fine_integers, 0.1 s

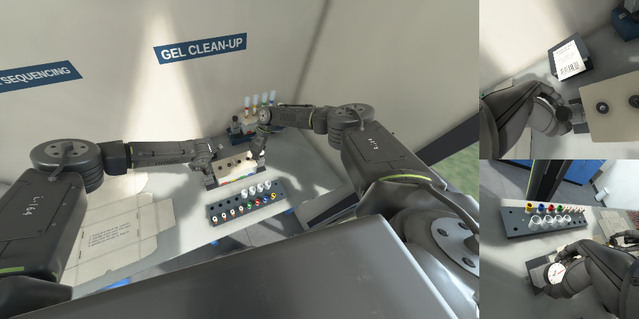R 537 -223 913, 18 -21 -96, -61 74 -28, 43, tips 13 11 105, 20 67 105, 5 67 105, -8 34 56, -18 32 50. L 505 45 913, -23 -16 -96, -81 -52 28, 31, tips 13 -17 105, 20 -62 106, 5 -61 105, -8 -33 56, -18 -33 50. Base. Head -14 56. Camera 124 -18 1532, 54 -13 -83, -24 -97 0
53673,-22315,91347,-10264,28344,-3971,4307,1296,1133,10471,2024,6682,10541,546,6717,10528,-834,3376,5552,-1812,3248,5007,50490,4513,91312,25279,-13823,-1865,3121,1302,-1741,10459,2008,-6152,10587,522,-6092,10508,-839,-3341,5590,-1794,-3279,4991,0,0,0,-2436,9782

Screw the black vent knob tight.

53675,-22371,91382,-17516,23823,-3404,4320,1293,1154,10471,2022,6634,10542,540,6645,10526,-840,3385,5503,-1772,3289,4942,50324,4570,91289,28023,-6027,-894,3112,1284,-1682,10378,2006,-6164,10585,520,-6015,10503,-843,-3332,5588,-1754,-3241,4950,-1,1,1,-2435,9778
